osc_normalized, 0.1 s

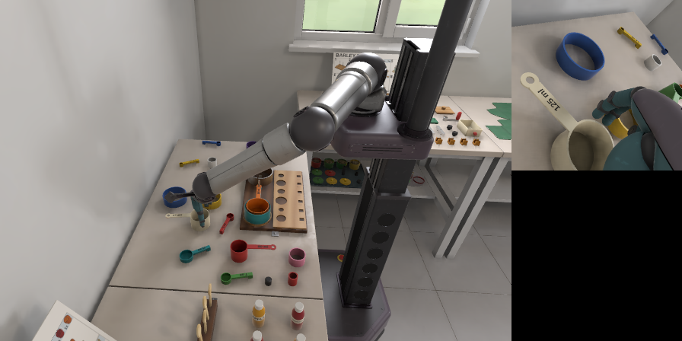R 561 142 50, 0 -1 -100, 35 -94 1, 77, tips 15 1 124, 24 92 125, 6 92 125, -10 41 66, -21 39 60. Base. Camera 348 966 845, 2 -81 -59, -100 -4 2

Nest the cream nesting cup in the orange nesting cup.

[0.000, 0.000, 0.000, 0.000, 0.000, 0.000, -0.55, 0.000, 0.022, -0.004, -0.001, -0.018, -0.003, 0.000, -0.019, 0.000, 0.000, 0.000, 0.000, 0.000, 0.000, 0.000, 0.000, 0.000, 0.000]
